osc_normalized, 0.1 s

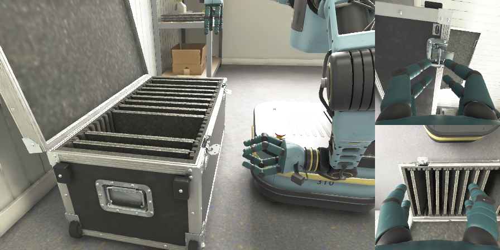R 393 -129 555, 0 0 -100, 0 100 0, 112, tips 19 -66 131, 19 66 131, -19 66 131, -19 -66 131. L 240 311 281, 100 -1 -1, 1 10 100, 22, tips 18 19 131, 19 -20 131, -19 -19 131, -19 19 131. Camera 264 900 642, 21 -88 -43, -98 -22 -3

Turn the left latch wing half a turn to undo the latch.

done
